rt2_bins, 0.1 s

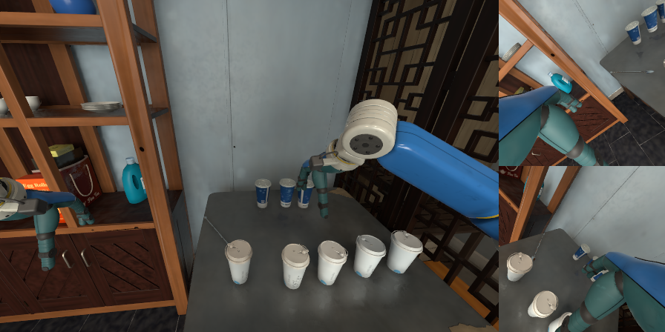R 499 -242 398, 0 0 -100, 100 0 0, 96, tips 15 -12 123, 21 106 124, 4 106 125. L 499 290 367, 0 0 -100, -100 0 0, 96, tips 15 12 123, 21 -106 124, 4 -106 125. Base. Camera 144 -16 659, 90 -17 -40, -19 -98 0

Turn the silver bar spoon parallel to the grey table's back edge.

0 128 128 128 128 128 128 0 128 128 128 128 128 128 128 128 128 128 128 128 128 128 128 0 128 128 128 128 128 128 128 128 128 127 118 140
